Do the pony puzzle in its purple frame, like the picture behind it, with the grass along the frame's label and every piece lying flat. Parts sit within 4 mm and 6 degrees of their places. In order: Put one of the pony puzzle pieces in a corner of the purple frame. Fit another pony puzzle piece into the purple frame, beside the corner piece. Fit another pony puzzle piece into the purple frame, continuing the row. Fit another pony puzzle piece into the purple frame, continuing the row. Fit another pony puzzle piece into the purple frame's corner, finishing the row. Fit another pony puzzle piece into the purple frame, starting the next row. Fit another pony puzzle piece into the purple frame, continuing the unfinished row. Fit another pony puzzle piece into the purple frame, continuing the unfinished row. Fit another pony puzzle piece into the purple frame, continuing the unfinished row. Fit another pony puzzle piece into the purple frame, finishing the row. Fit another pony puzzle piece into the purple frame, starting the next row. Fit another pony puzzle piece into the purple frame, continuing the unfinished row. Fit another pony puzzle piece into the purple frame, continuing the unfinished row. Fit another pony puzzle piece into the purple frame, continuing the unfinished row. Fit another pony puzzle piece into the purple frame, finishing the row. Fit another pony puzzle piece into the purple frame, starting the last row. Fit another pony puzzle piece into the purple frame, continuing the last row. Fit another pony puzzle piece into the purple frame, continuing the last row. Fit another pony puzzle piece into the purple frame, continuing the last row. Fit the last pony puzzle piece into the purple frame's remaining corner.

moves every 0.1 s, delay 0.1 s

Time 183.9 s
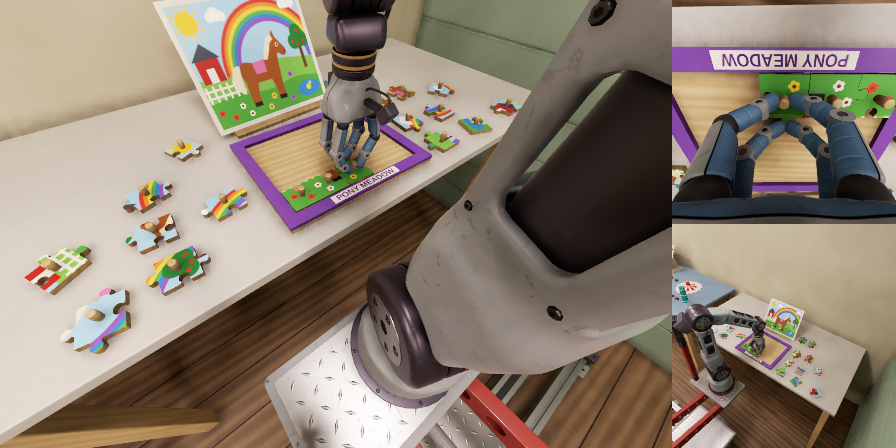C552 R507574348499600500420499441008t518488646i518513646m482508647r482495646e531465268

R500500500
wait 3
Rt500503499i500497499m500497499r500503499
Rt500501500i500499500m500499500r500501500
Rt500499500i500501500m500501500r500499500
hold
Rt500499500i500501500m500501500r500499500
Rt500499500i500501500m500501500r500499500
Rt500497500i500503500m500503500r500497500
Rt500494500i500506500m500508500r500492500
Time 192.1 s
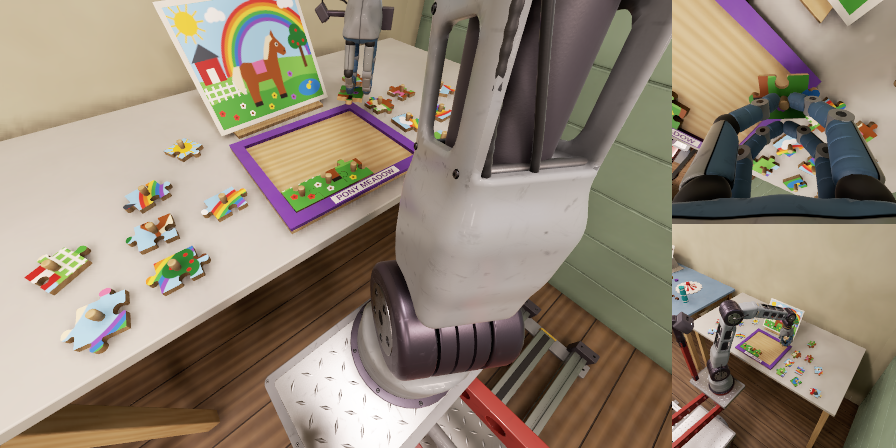C552 R515561394500600501526499597007t518489647i518512647m482505646r482493646e525469307

R511500443499530500500
R511499443500529500500
R510500445500526500500
R510500447499523500500
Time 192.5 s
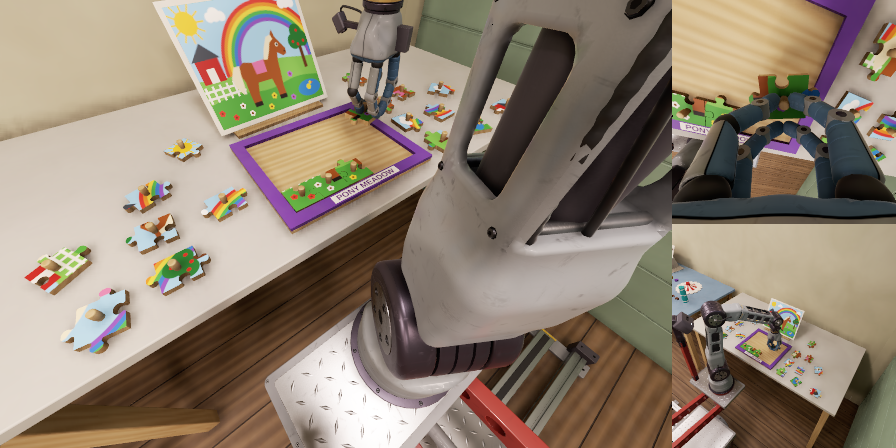C552 R519561370500600501563499577007t518489647i518512647m482505646r482493646e528465285

R509503453499519500500
R508506460499514500500
R506512471499509500500
R504516482
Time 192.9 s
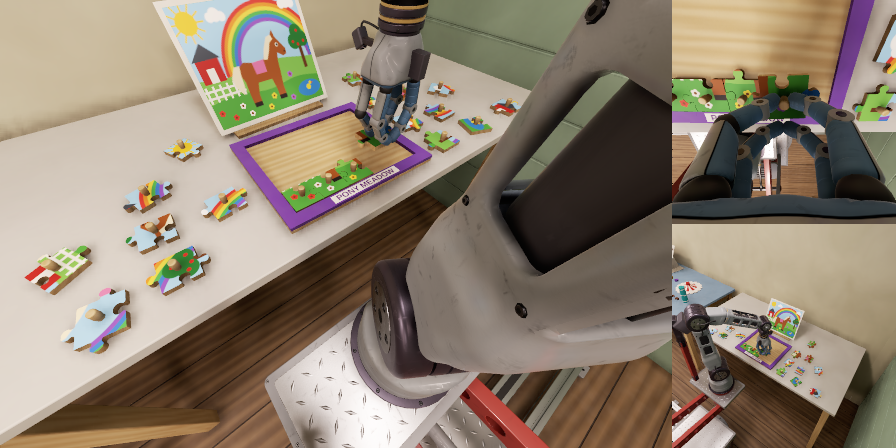C552 R523563351500600500580500559007t518489647i518512647m482505646r482493646e530465265

R501517492
R500513498500500500500
R500507500
hold
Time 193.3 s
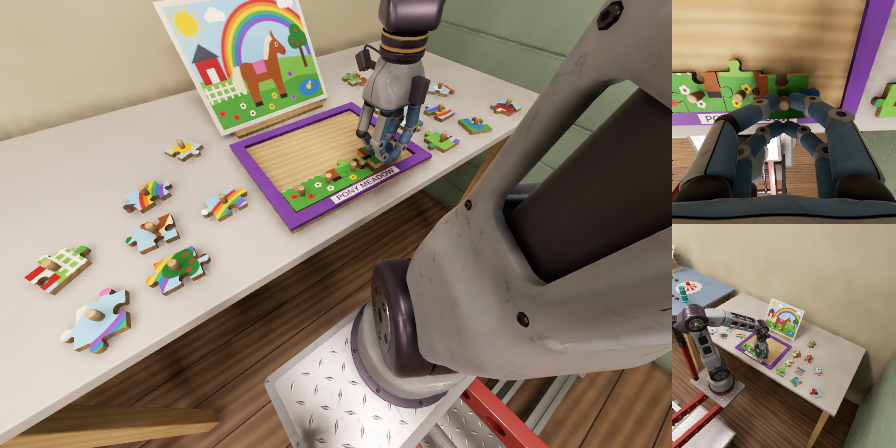C552 R523569348500600500582500558007t518489647i518512647m482505646r482493646e530465263

hold
R500500501
hold
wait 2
R499502501500501499500
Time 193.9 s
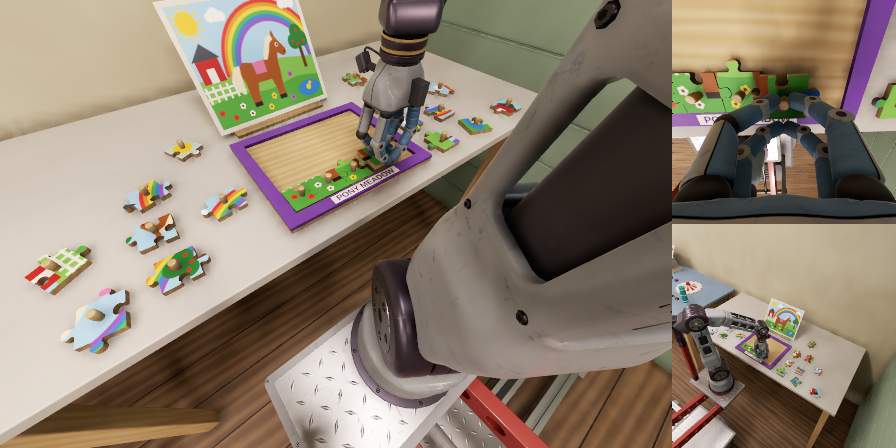C552 R523570348500600500582500558007t518489647i518512647m482505646r482493646e530465264

R499504501
R499505501500501499500
R500504500
R500503500
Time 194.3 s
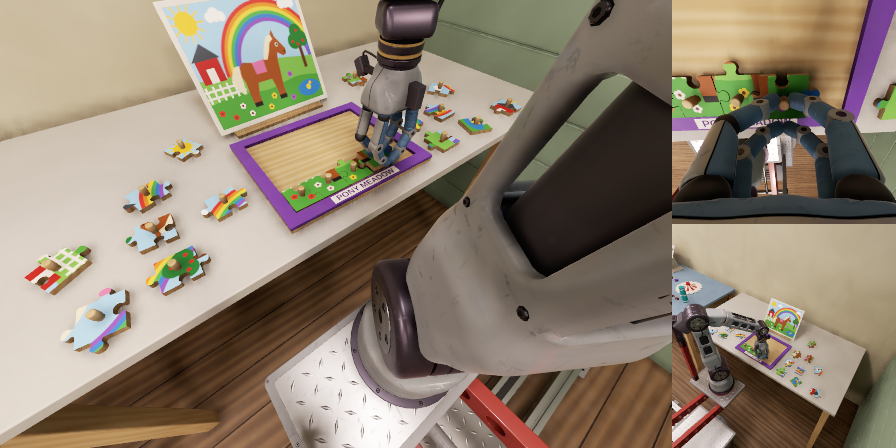C552 R523571349501600500583499556007t518489647i518512647m482505646r482493646e530465265

R500503500
R500503500
R500504500
R500504500
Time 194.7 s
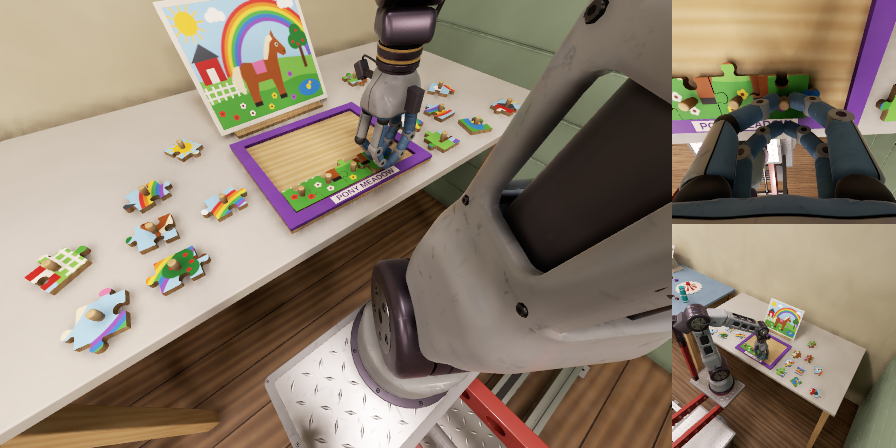C552 R523572349501600500583499556007t518489647i518512647m482505646r482493646e530465265

R500504500
R500503500500499500500
hold
hold
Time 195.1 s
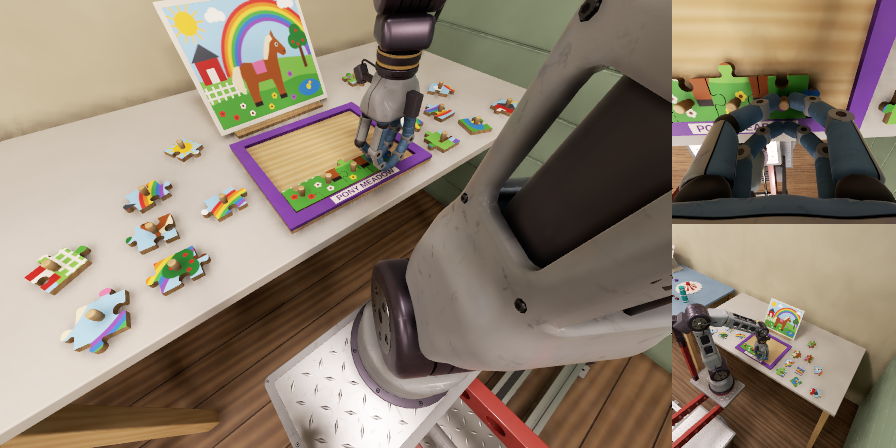C552 R523574349501600500582499557007t518489647i518512647m482505646r482493646e530465266

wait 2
Rt500503499i500495498m500496499r500503499
Rt500501500i500499500m500499500r500501500
Rt500499500i500501500m500501500r500499500
hold
Rt500499500i500501500m500501500r500499500
Rt500499500i500501500m500501500r500499500
Rt500495500i500505500m500505500r500495500
Rt500492499i500508499m500510500r500492500
Ri500506499m500510500r500492500
Rt500497500i500502500
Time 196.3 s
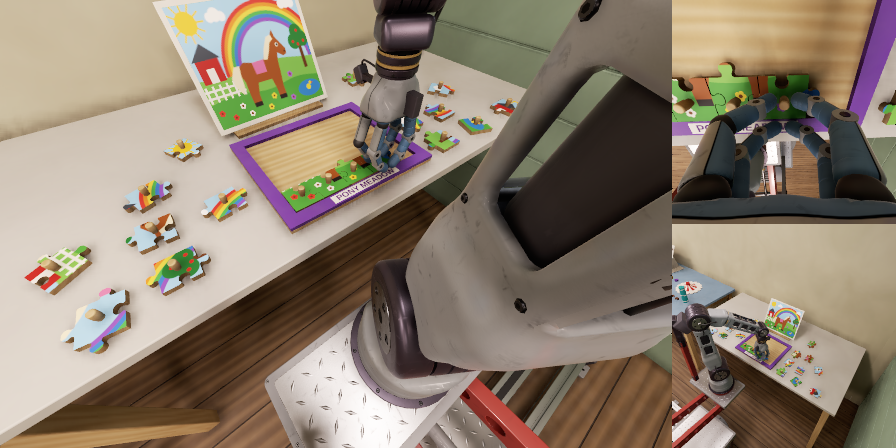C552 R523574349501600500582499557018t518484647i518517647m482510646r482488646e530465266

Rt500501500i500499500
Rm500502500
R500496500
R500487500i500499500
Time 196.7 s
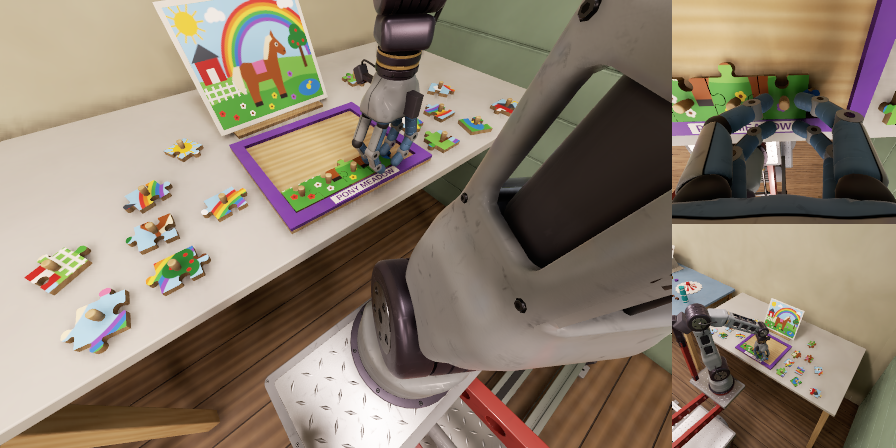C552 R523574349501600500582499557022t518481646i518519646m482517646r482482646e530465266

R506480503500501500500
R517476510500502500500
R529481517499503500500
R540489524500505500500
